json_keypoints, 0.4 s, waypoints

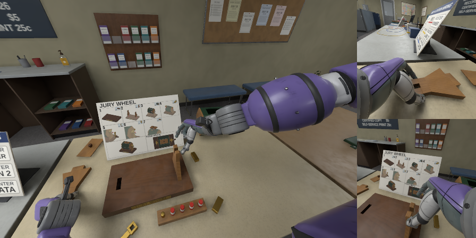R 487 -113 1003, 0 50 -87, 100 1 1, 47, tips 15 4 125, 15 89 125, 6 43 74, -10 40 66. L 493 359 814, 64 2 -76, 2 -100 0, 28, tips 16 -15 124, 15 -73 125, 6 -43 73, -10 -41 64. Base. Head -15 35. Camera 165 -22 1348, 79 -21 -57, -25 -97 0
{"right": {"points": [486.5, -172.4, 1107.2, 453.4, -113.0, 1002.8, 520.3, -112.3, 1003.4], "thumb": [14.8, 4.3, 124.6], "index": [14.8, 89.1, 125.5], "middle": [6.1, 43.3, 73.8], "ring": [-10.2, 40.2, 66.0]}, "left": {"points": [415.7, 357.4, 905.5, 493.5, 335.1, 813.7, 492.4, 383.5, 813.7], "thumb": [15.9, -14.9, 124.4], "index": [15.0, -73.1, 125.0], "middle": [6.3, -43.5, 72.6], "ring": [-10.1, -40.7, 64.3]}, "base": [0.0, 0.0, 0.000], "head": [-0.255, 0.612]}

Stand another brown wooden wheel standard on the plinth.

{"right": {"points": [486.5, -172.3, 1107.3, 453.3, -113.0, 1002.9, 520.5, -112.3, 1003.5], "thumb": [14.8, 4.1, 124.6], "index": [15.2, 88.5, 125.4], "middle": [6.1, 43.3, 73.9], "ring": [-10.2, 40.2, 66.1]}, "left": {"points": [415.9, 358.1, 907.4, 493.6, 343.7, 815.6, 492.8, 376.5, 815.6], "thumb": [15.9, -33.0, 121.4], "index": [17.0, -55.9, 120.9], "middle": [6.3, -43.5, 67.5], "ring": [-10.1, -40.7, 59.2]}}
